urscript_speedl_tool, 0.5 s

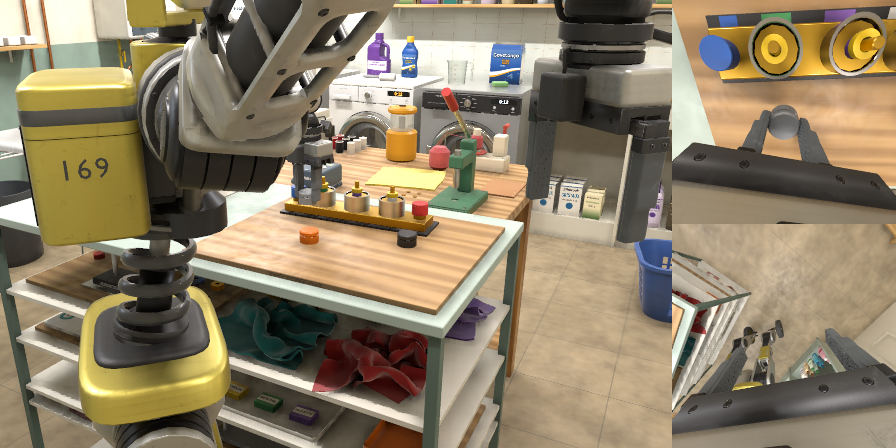R 213 168 511, 0 100 0, 33 0 -95, 110. L -63 396 1286, 0 100 0, 75 0 -66, 38. Base. Camera 482, 0 34 94, 100 0 0

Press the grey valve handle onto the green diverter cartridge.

speedl(in_tool([0.000, 0.000, 0.000, 0.00, 0.00, 0.00]), a=5) # right
rq_move(0) # right
speedl(in_tool([0.127, -0.044, -0.118, 0.00, 0.00, 0.00]), a=5) # left
rq_move(189) # left
set_base([0.000, 0.000, 0.000])
